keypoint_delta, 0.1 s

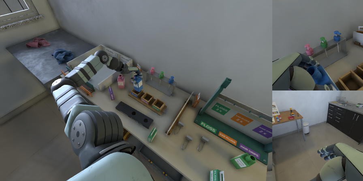R 550 190 -175, 68 73 12, -6 21 -97, 81, tips 13 -10 103, 18 89 104, 3 90 105, -11 90 102. L 14 547 541, 41 86 -32, -63 1 -78, 39, tips 13 -12 105, 18 -64 106, 3 -64 105, -10 -64 102. Base. Head 58 50. Camera 1515, 0 77 64, 100 0 0

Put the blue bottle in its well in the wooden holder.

R500500500500500499500500499 L509502487489514531472513507t501478496i500514497m500507499r500502499 B500500500
